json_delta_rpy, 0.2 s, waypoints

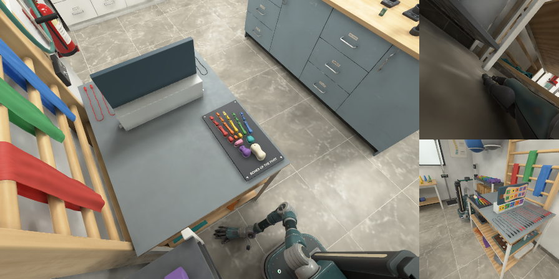R 272 -455 -37, 44 -27 -85, 73 -45 52, 27, tips 65 91 86, 32 132 109, 6 133 120, -20 123 115, -43 100 102. Base. Camera 392 -406 1692, -25 -42 -88, -84 54 -2

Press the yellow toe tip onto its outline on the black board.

{"arm": {"position": {"x": -0.5, "y": 0.7, "z": -1.4}, "rotation": {"roll": 0.3, "pitch": 0.2, "yaw": 0.0}, "grip": 0.27, "thumb": {"thumb_x": 0.2, "thumb_y": 0.4, "thumb_z": -0.6}, "index": {"index_x": 1.0, "index_y": 2.5, "index_z": -3.0}, "middle": {"middle_x": 0.1, "middle_y": -1.8, "middle_z": 0.9}, "ring": {"ring_x": 0.4, "ring_y": -1.8, "ring_z": 1.0}, "little": {"little_x": 0.4, "little_y": -1.5, "little_z": 1.3}}, "base": {"forward": -4.6, "left": 6.3, "turn_left": 0.0}}
